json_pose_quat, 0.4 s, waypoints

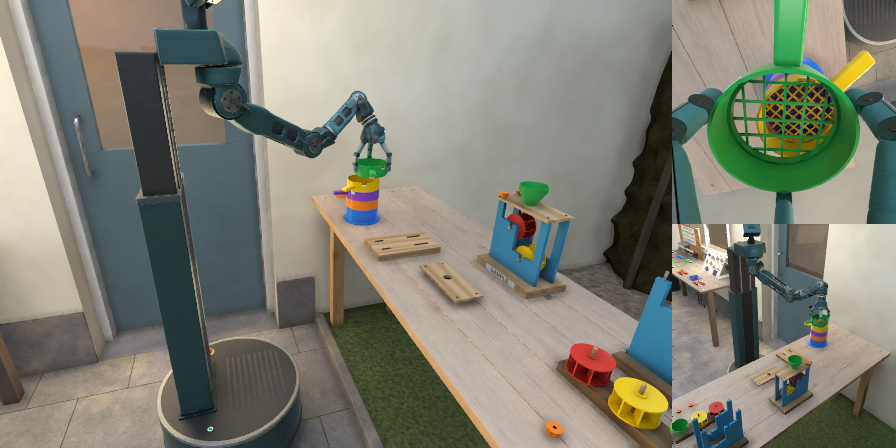R 615 169 234, 0 1 -100, -69 72 1, 124, tips 0 -70 153, 60 35 154, -61 35 154. Base. Camera 38 -1206 632, 28 87 -40, 95 -30 1
{"arm": {"position": [0.615, 0.169, 0.234], "rotation": [0.000, -0.374, 0.927, 0.004], "gripper": 0.124, "thumb": [0.000, -0.070, 0.153], "index": [0.060, 0.035, 0.154], "middle": [-0.061, 0.035, 0.154]}, "base": [0.000, 0.000, 0.000]}

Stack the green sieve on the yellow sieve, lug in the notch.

{"arm": {"position": [0.597, 0.198, 0.223], "rotation": [-0.001, -0.382, 0.924, -0.001], "gripper": 0.109, "thumb": [0.000, -0.057, 0.155], "index": [0.042, 0.022, 0.155], "middle": [-0.043, 0.023, 0.156]}, "base": [0.000, 0.000, 0.001]}
